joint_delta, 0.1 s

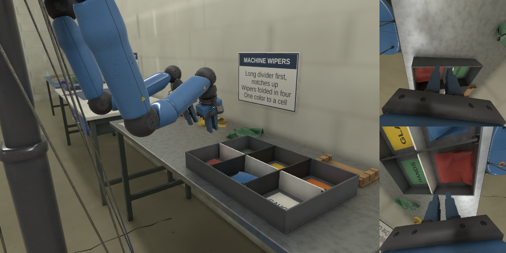R joints -19 11 100 6 -93 -71, 532 -32 183, 26 21 -94, -96 0 -27, 17. L joints -8 7 105 10 -94 -81, 529 113 181, 27 -21 -94, 96 1 28, 17. Torso joints 816. Base. Camera -84 -903 512, 48 83 -29, 85 -52 -5

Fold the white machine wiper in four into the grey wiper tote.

R500500499500500500500 L501500500501500499500 B513561499
